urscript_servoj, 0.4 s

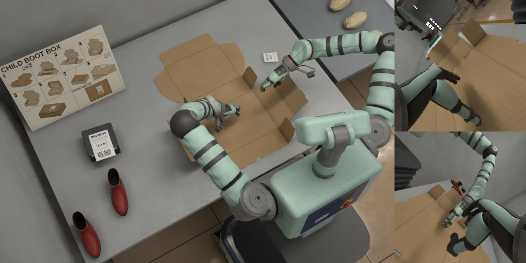R joints 108 72 -113 108 -24 40 83, 451 -121 194, -1 26 -97, -1 97 26, 29, tips 13 11 90, 13 68 92, 5 37 63. L joints 110 39 -129 96 -7 17 88, 467 37 61, 0 0 -100, -5 100 0, 81, tips 13 10 103, 18 -89 104, 3 -89 106. Torso joints 229. Base. Camera -154 592 1696, 35 -23 -91, -49 -87 3
servoj([1.8897, 1.2506, -1.9671, 1.8865, -0.4135, 0.7041, 1.4490]) # right
rq_move(165) # right
set_thumb([0.013, 0.011, 0.090]) # right
set_index([0.013, 0.068, 0.092]) # right
set_middle([0.005, 0.037, 0.063]) # right
servoj([1.9272, 0.6780, -2.2429, 1.6788, -0.1173, 0.3039, 1.5417]) # left
rq_move(0) # left
set_thumb([0.013, 0.010, 0.103]) # left
set_index([0.018, -0.089, 0.104]) # left
set_middle([0.003, -0.089, 0.106]) # left
set_torso([0.229])
set_base([0.000, 0.000, 0.0000])

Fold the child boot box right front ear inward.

rq_move(5) # right
set_thumb([0.012, -0.010, 0.104]) # right
set_index([0.017, 0.087, 0.105]) # right
set_middle([0.003, 0.083, 0.105]) # right
